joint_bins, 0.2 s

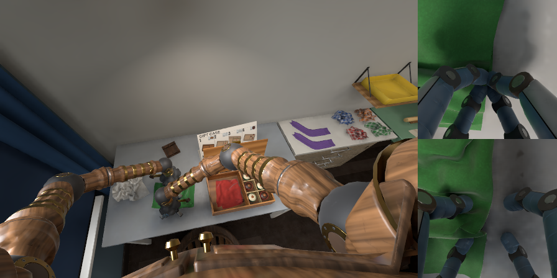R joints -7 46 -117 70 50 -57 -31, 367 167 18, 0 0 -100, -65 76 0, 63, tips 0 -40 179, 43 0 179, 0 42 179, -44 1 178. L joints 39 52 -127 79 50 -55 -73, 524 147 31, 0 0 -100, 76 65 0, 0, tips 0 9 180, 13 3 177, 0 -11 179, -11 -2 180. Torso joints 693. Base. Camera 107 -11 1126, 55 -11 -83, -19 -98 0

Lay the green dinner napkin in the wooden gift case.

128 128 129 127 129 128 127 72 128 130 128 126 128 128 128 126 128 130 128 128 128 128 128 128 128 128 128 0 128 128 128 128 128 128 128 128 128 128 128 128 128 128 128 128
